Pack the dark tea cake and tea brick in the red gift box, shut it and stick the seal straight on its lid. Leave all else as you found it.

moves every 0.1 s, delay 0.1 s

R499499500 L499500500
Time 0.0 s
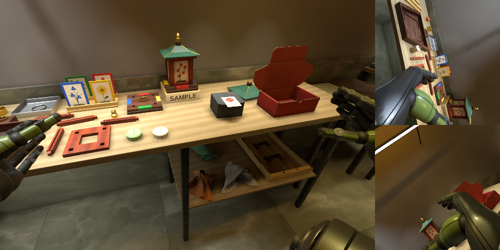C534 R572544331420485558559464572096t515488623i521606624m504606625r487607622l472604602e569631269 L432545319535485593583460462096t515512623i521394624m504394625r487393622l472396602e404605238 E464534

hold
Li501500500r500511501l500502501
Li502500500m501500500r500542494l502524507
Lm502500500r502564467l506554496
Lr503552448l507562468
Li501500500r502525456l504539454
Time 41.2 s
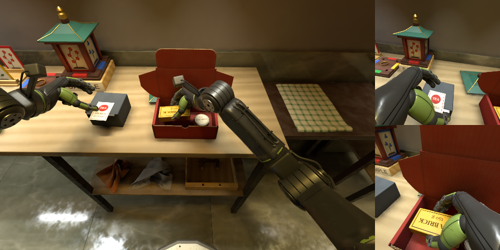C550 R489617365444583499499500600050t515513624i524578625m506578625r490543556l478542551e570605294 L426592355555574538545512411064t515492624i523414626m506414625r490460566l479461560e372573250 E500550

R501521499
R502512499
R502505499
hold
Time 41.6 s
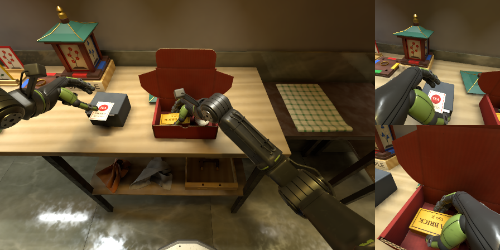C550 R489626365444583499499500600050t515513624i524578625m506578625r490543556l478542551e570608290 L426592355555574538545512411064t515492624i523414626m506414625r490460566l479461560e372573250 E500550

hold
hold
R501499499t501508500i500496500m499497500 L501499499t500495500i500504500m500505500
Rt500501500i500499500m500499500 L501500499
Rt500498500i500502500m500502500 Li500504500m500505500
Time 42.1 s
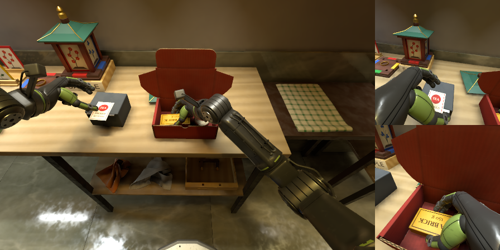C550 R489626365444583499499500600051t515513624i524578625m506578625r490543556l478542551e570609290 L426592355555574538545512411062t515492624i523415626m506414625r490460566l479461560e372573250 E500550

R500497499t500496500i500504500m501504500 L502499499i500501500m500501500
R500487498t500496500i500505500m500504500 L505499499501500500500t501491499i500504499m500504499r500500498l500499498
R501475498 L509499499503500501500t501496500i500502500m500502500r500500499l500500499
R502465499t500499500m500503500 L512501499504500501500t501490499i500506500m500506499r500500498l501499498
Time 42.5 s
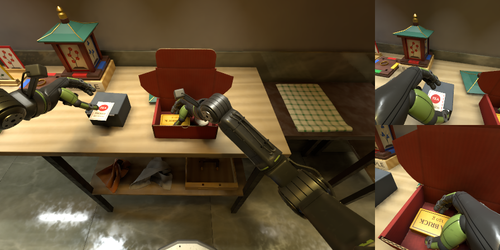C550 R489624365444583499499500600058t515509624i524582625m507581626r490543556l478542551e570608291 L427593355555574538545512411053t515486624i523419625m506419625r490460566l478461559e372574250 E500550

R502459499501501500500i500501500r500499501l500500501 L515502499505500501500t500504500i501499500m500499500r500500501l501500501
R503456497504501501500t500501500r500499502 L519503499506501501500
R505456494507502501500 L522504499507501501500
R508458493511504502500r500500503l500500501 L524505500507501501500i500499500
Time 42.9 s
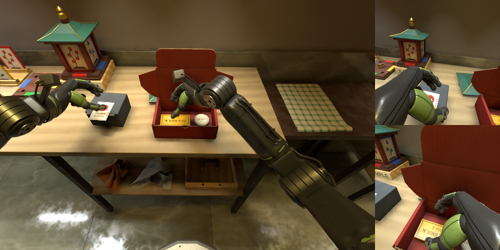C550 R490608364444583502500498600061t515508624i524584625m506584626r490542557l477542552e570604295 L433594355554572543544519412048t515484624i524421625m506421625r490460566l479461559e375579251 E500550

R510462492514504503500t500501500r500499504l501498503e510499498 L525505499507501502500
R511465494516505503500r500499503l502496504e511501496 L525505499508500502500
R511465496517505503500r500497504l501498505 L525505500508500501500
R511465499517505504500r500498504l500499504 L525505500508501501500
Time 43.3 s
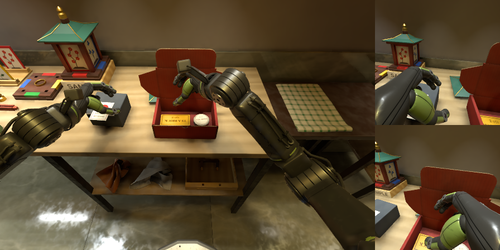C550 R493591363441578522507478597060t515509624i524584625m506584626r490541561l478540555e574603295 L443596356553568550542530415052t515486624i524420625m506420625r490460566l479461559e380590254 E500550

R511465502516505504500 L525504500508501501500
R510466505516505504500r500500502 L525505499508500501500
R511468508517505503500l501500501 L525505499508500502500
R511471511517505503500r500501501l501500501 L525505499508501502500e520520502
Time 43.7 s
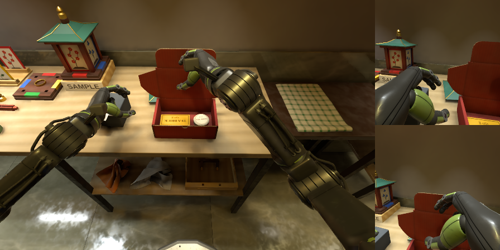C550 R497576365440566544516456588060t515509624i524584625m506584626r490539564l478539558e575604294 L453599357552563557541540418052t515486624i524420625m506420625r490460566l479461559e389602255 E500550

R511472513516505504500r500501501 L524505500507501501500
R510475516516505504500e499501499 L524506500507501501500
R510478519517505504500 L524505500508501501500
R510481522517505503500 L523505500507500501500
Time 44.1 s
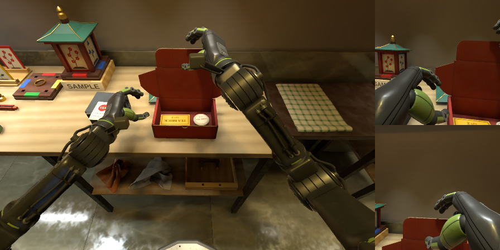C550 R502563372441550563525437573060t515509624i524584625m506584626r490540566l479539559e575604293 L464602358552558563539550423052t515486624i524420625m506420625r490460566l479461559e398611255 E500550

R510484524517505503500 L520505500506500501500
R510487526516505504500e487506498 L517504499506501501500
R508492526515504504500e488503500 L514503499505500501500
R506495522512503502500e486504500 L511501499504500501500
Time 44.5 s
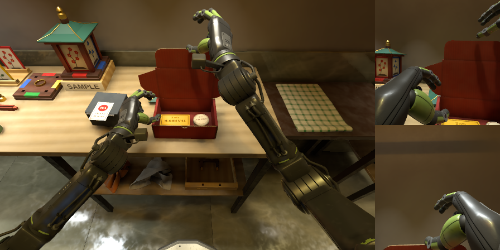C550 R506555383444530577533422554060t515509624i524584625m506584626r490540566l479539559e571606292 L472604358551552568537558428052t515486624i524420625m506420625r490460566l479461559e408618254 E500550

R504498515509503501500e483505499 L509501499
R502499507505502501500 L505500499501500500500
hold
R501498499
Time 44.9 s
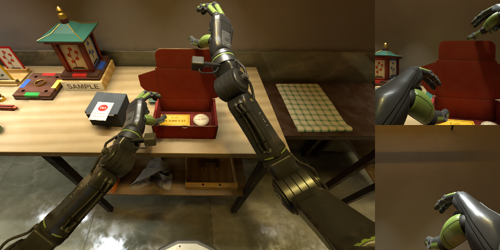C550 R507554390446518582536416542060t515509624i524584625m506584626r490540566l479539559e566608292 L476605358550550570537561430052t515486624i524420625m506420625r490460566l479461559e413621253 E500550

hold
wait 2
L500499500
hold
hold
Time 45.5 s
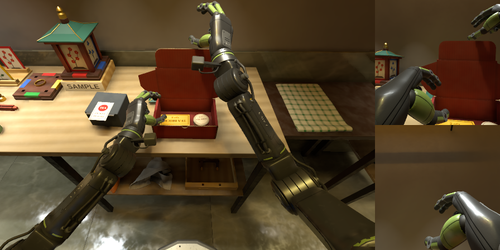C550 R507554391446518583536417541060t515509624i524584625m506584626r490540566l479539559e565608292 L476605359551550570537561430052t515486624i524420625m506420625r490460566l479461559e413621253 E500550

L500499499
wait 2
R501504494t500502500i500499500m500499500 L501503498
R502510490t501509500i499496500m500495499r500500499l500500499 L502508496
R502512487t500503500i500498500m500498500r500500501l500501500 L502510495
R502510486500499500500t500510499i500494500m500494499r500500499l500500499 L502509496
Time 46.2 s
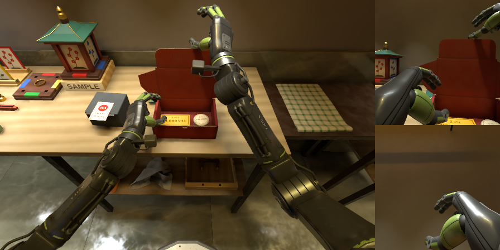C550 R508556389446518583536417541057t515511624i524583625m506583625r490540566l479539559e566610290 L476607358550550570537561430052t515486624i524420625m506420625r490460566l479461559e413621251 E500550

R501509485t499498500i500499500m500499500r500500501l500500501 L501505498500499500500
R501510484500500500500t497495500 L501501499
R501513483t496489501
R501519482t495487500
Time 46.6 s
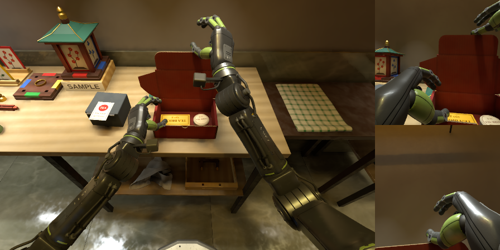C550 R508559382445517582536416541043t519522624i524579625m506579625r490540566l479539560e566614285 L476609358550550571538561430051t516486624i524420625m506420625r490460566l479461559e415623250 E500550

R500525482t493485500
R500530485t490481499e497517473 Lt499502501
R500534489t488478499 Lt499503501
R500530491t489482498
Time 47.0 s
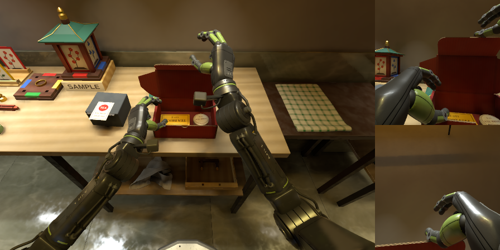C550 R508566374445517582536417542046t519519624i523580625m506580625r490540566l479539560e567620277 L476609358550550571537561430051t516485624i524420625m506420625r490460566l479461559e415623250 E500550

R501528493 Lt498503500
R501527496t494495499
R501526504t495499500
R501524512t496500500
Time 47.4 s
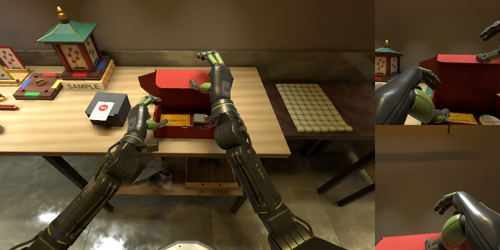C550 R508578370445517582536417542059t513506623i523580625m506580625r490540566l479539560e561626265 L476609357550550571538561430052t516486625i524420625m506420625r490460566l479461559e415623250 E500550

R500519518t496499500e477500498
R500511517t497498500e486497505
R502498503t498498500e508498506 Lt497503499
R504486487t499499501e529499504 L501499500
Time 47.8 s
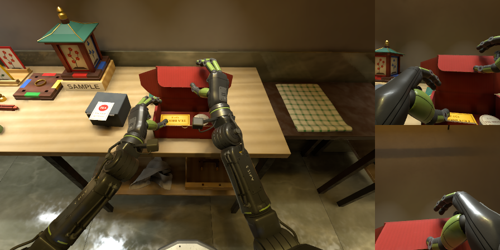C550 R508585376445517582536416542055t512510624i523580625m506580625r490540566l479539560e553626263 L476609357550550571538561430052t516486625i524420625m506420625r490460566l479461559e415623250 E500550

R511474484t500500501e543494511 L501493500
R519467489499500501500t500502501e547487518 L499486500t497503500
R529471495496502502500t501503500e545485517 L492481504498498498500t500501500
R536479498491503504500 L484481509496496496500t501499500
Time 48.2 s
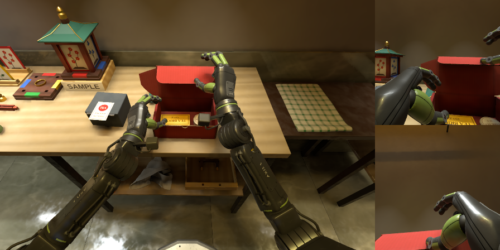C550 R512576371446518582537417542056t512509625i523580625m506580625r490540566l479539560e569624268 L476607358550550571538561430054t513489624i524420625m506420625r490460566l479461559e414622251 E500550

R538489497487504506500t502502500 L478484512494494494500t502498500e488490516
R538497496485505508500t502502500 L475488514492493493500e489489516
R536502498484505508500 L474490515491493493500
R532505502484505508500 L476491516491493493500
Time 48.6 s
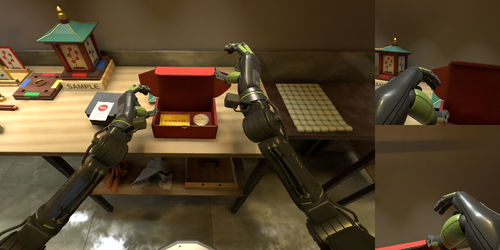C550 R528571370449528581546429553053t514512625i523580625m506580625r490540566l479539560e585617271 L467600363549552570548551429053t515488624i524420625m506420625r490460566l479461559e409618257 E500550

R528509507484506508500 L477491518492493493500
R524511512484506508500 L478491519492493493500
R520514517484506508500 L480491520491493493500
R516517520484506508500e500491515 L481492522491493493500
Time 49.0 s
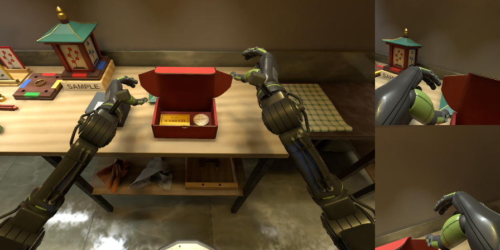C550 R541575374451541577558450564052t515513625i523580625m506580625r490540566l479539560e591613273 L457597370548556568561536429053t515487624i524420625m506420625r490460566l479461559e408614265 E500550

R514519522484505508500 L482492524491494493500
R514519523484505507500 L483491525491494493500e503486525
R513519522484506507500 L485492525492494494500e505485525
R511518521486506507500 L487493524493494495500e507487523
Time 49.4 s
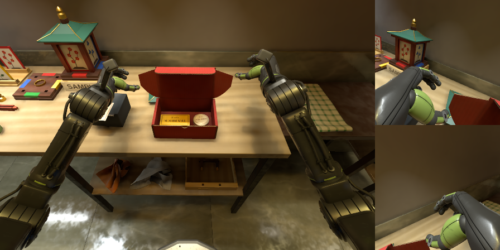C550 R548585383451553569568474568052t515513625i523580625m506580625r490540566l479539560e590609280 L449594381548559565570518431053t515487624i524420625m506420625r490460566l479461559e409609275 E500550

R509514517489504506500 L490494519495496496500
R507510511492503504500 L493495513496497497500
R504504505495502502500 L496497506
hold
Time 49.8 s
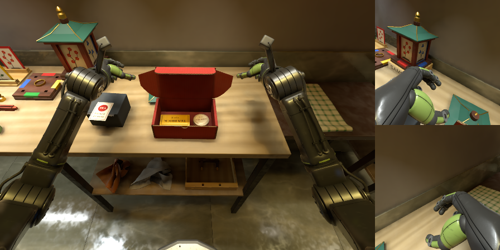C550 R552592391451561562574492566052t515513625i523580625m506580625r490540566l479539560e586606286 L444592389548562563576507435053t515487624i524420625m506420625r490460566l479461559e412605282 E500550

hold
hold
hold
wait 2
R500499499
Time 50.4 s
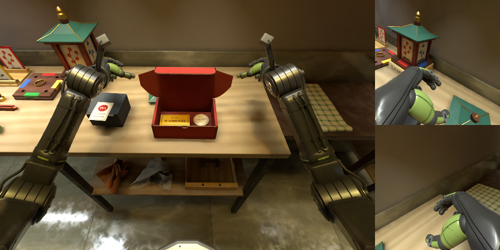C550 R552592391451562562575494566052t515513625i523580625m506580625r490540566l479539560e586606287 L444592390548562563576507435053t515487624i524420625m506420625r490460566l479461559e412604283 E500550

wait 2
R491505496 L509503499500501500500
R483509492500499498500 L517506497500503501500
R482507485501496497500 L518505489500506503500
R485500478501493495500 L515501479501508505500
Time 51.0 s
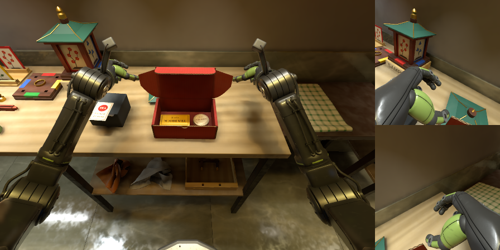C550 R547595389451563561574492567052t515513625i523580625m506580625r490540566l479539560e584607286 L448594389549562561574508433053t515487624i524420625m506420625r490460566l479461559e413605283 E500550

R484499475500491494500 L516500475501509506500
R480500477500490494500t502495500 L519500476501510506500t501505501
R479501483501488494500t504491500 L521500483501512506500t503510501
R480499491501487493500t505491500 L520500491501514507500t504510501
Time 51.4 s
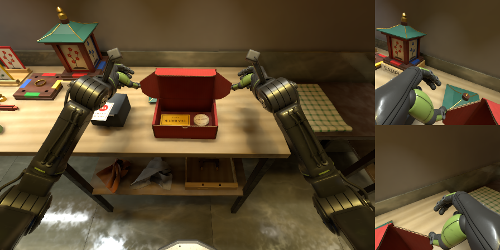C550 R541595380449566555563485576047t512518624i523580625m506580625r490540566l479539560e587609282 L454594380551566555563515424047t512482624i524420625m506420625r490460566l479461559e410607279 E500550

R484496496502485493500t504493500e512490504 L517497496502515508500t504508500e488489504
R487494499503484492500e515487505 L513495498503516508500t503505500
R488494498503483492500 L512494498503516508500
R488494498503483492500 L512494498503516508500t502503501
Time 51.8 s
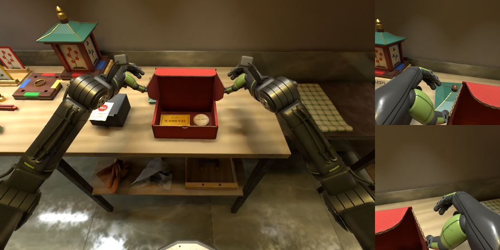C550 R534594377446571545542476588054t515511624i523580625m506580625r490540566l479539560e592605282 L461594378554571545541524412054t515489624i524420625m506420625r490460566l479461559e405602279 E500550

R489495499503484493500t503499501 L512495498503517507500
R488496499503484493500 L511496498503517507500t503501501
R488496499503483493500t503500501 L511497498503516507500
R489497498503483493500t503501500 L512497498503516507500t503499500
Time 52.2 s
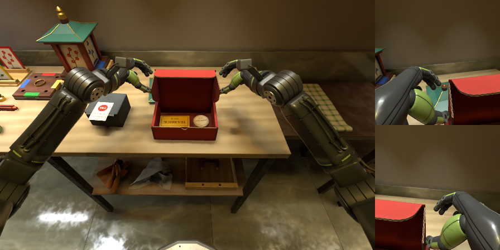C550 R529593377444576534516469594054t515511625i523580625m506580625r490540566l479539560e596600285 L466592377555576534515531406055t515490625i524420625m506420625r490460566l479461559e401597282 E500550

R489497498503484493500 L512497498504516506500
R488497498503485494500t503502500 L511497498504515506500t503499500
R490497499502488496500 L509498498503512504500t502499500
R493497499502492497500 L507498499502509503500t502499500
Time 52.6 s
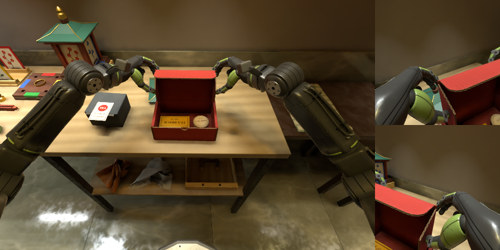C550 R524592376445580525490465593053t515512625i523580625m506580625r490540566l479539560e599594288 L471592377554580525490536407054t515488625i524420625m506420625r490460566l479461559e399591285 E500550

R496498499501496499500t503502500 L504498499
L502498499500501500500t502498499
R500499499500500500500t503502500
Rt503502500
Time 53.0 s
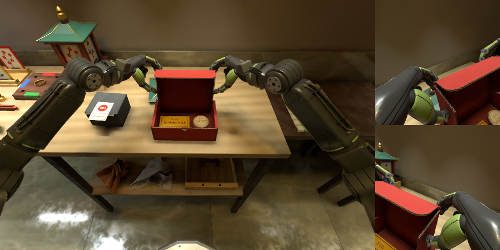C550 R523592376445581522484464592053t515512625i523580625m506580625r490540566l479539560e599592290 L472591376554581522483536408053t515487624i524420625m506420625r490460566l479461559e400590286 E500550

Rt503502500
R499499495500499500500t501505500i500495500m500495500 L500499495500501500500t501494500i500505500m500504500
R498500489501498499500t500505500 L500501489501504501500
R498503485502497498500t500501500i500499500m500499500 L500503485502505502500t500495500i500505500m500504500
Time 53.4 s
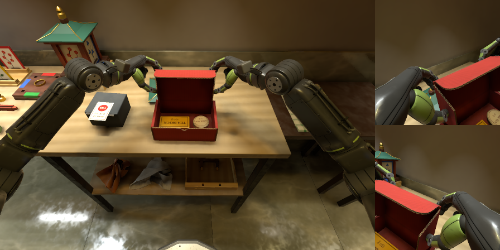C550 R523592375446581522483464592048t515515625i523578626m506577625r490540566l479539560e599592289 L473592375555581522482537409048t514485624i524422625m506422625r490460566l479461559e399590286 E500550

R498506485502495498500t501506500i500498500m500498500r500500499l500500499 L501507485502505503500i500501500m500501500
R498510486502494497500t502513498i500494499m500495499r500500497l500500497 L502510487502506503500t501492500i499504500m500504500r500500498l500500499
R497512488502494497500t502520496i499490498m500491498l501500497 L502511489502506503500t502485498i499507499m500507499r500500497l500500497
R497513490502494497500t501497500i501500500m500500501r500500501l501500501 L502513490502506503500t503482497i499510499m500509498
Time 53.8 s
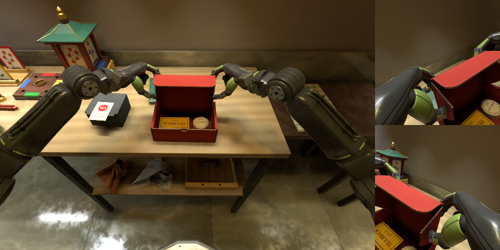C550 R522596369447583521474462589035t514524624i523574625m506573624r490540564l478539558e602593287 L473595370553583520473539412039t514479624i523425625m506426625r490460565l479461559e396590283 E500550

R498513490502493497500t501492501i500502500l500500502 L502514490502507503500t502489498i500507499m500504499r500500497l501500497
R498513490502492497500t501487502i501503501m500505501l500500502 L502514490502508503500t501495499i500508499m500503500r500500497l501499498
R498513491502492497500t502492501m500502500 L502514491502508503500t500501501i500506500m500501501l501499498
R500513492502491496500t502495501 L501514493501510504500t500503501i500504500m500500501r500500497l500500498
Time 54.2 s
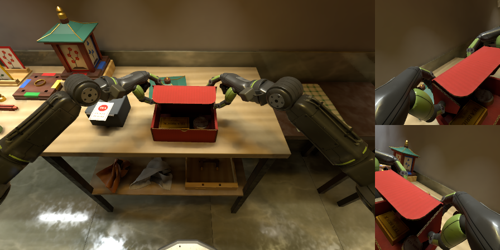C550 R521602365449584517463460584042t514518624i524575625m506574625r490540566l479539559e604593284 L473600366551584517462540417025t515470623i524428625m506432624r490460561l479460555e395591281 E500550

R502511493501489495500i500499500 L499511495501512506500t500503501m500498501r500499498l500500498
R504508494501488495500t502499500 L497507497501511506500t501502501i500501500l500499499
R504505495500490496500t502502500m500499500 L497504498500509504500t501501500m500498500r500499500l500500501
R503504496500494497500t500509499i499495499m500497499r500500499l500500499 L498502499500506502500t502501500i500501500r500499502l500500502
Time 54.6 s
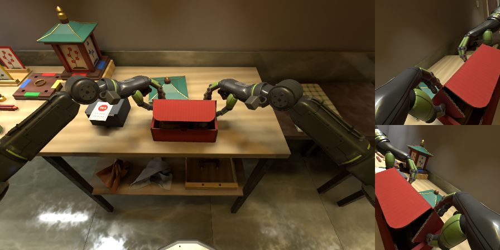C550 R522606363453587511448462576047t516514625i525578626m506575625r490540566l479539559e606592284 L472604364547588511447538424031t514475624i524429626m506431625r490459559l479460553e394590281 E500550

Rt500510499i499493499m500496499r500500497l500500498 L499500499500503501500m500499500r500500503l500501502
Rl500500497 Lt501501500l500500502
Rt499498500i499498500m500501500r500500501l500500501 Lt499500500r500501502l500500502
Rm500503501 Lt499505501i500496500m500495501r500501504l500501504
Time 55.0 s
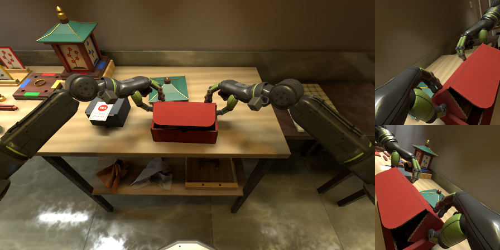C550 R523607362454588510444462574035t516524624i524575625m506572624r490540564l479539557e607591284 L472605364546588509443537427032t516476624i524429626m506430625r490459562l478460556e395589282 E500550

Rm500503501 Li500495500r500501503l501501503
Rt500498500 Lt500504500i500496500m500496500
Ri500498500 Li500499500r500500501
R501500499t500491500i500507500m500509500 L496495499t500509500i500492500m500492500
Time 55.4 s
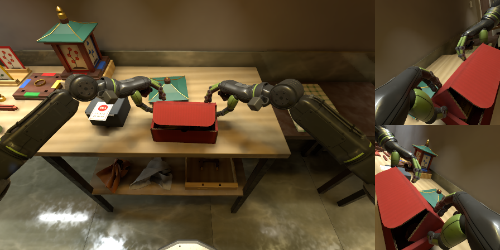C550 R523607362454588510444463574041t515519624i524576625m506575625r490540566l478539560e607591284 L472605364546588509443537427041t515480625i524425626m506425625r491460565l479461559e395589282 E500550

R502501497i500509500 L488488499t500516500i500485500m500485500
R503501495i500509500m500507500 L483481494502498500500m500486500
R502501494 L486475484507495499500
R501501495 L491473474511492497500
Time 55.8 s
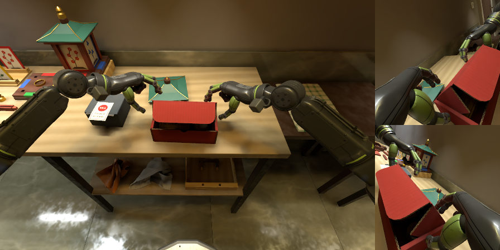C550 R524608361454588510444463574059t515511624i524586625m507583625r490540566l478539560e607591283 L467599362546588512445539426069t515495625i524411626m506411625r491460566l479461559e392587280 E500550

Ri500499500 L496474467514491497500
R500500498i500497500 L501476466514491497500
Ri500496500 L507478468514491496500
Ri500496500 L517482474514491496500
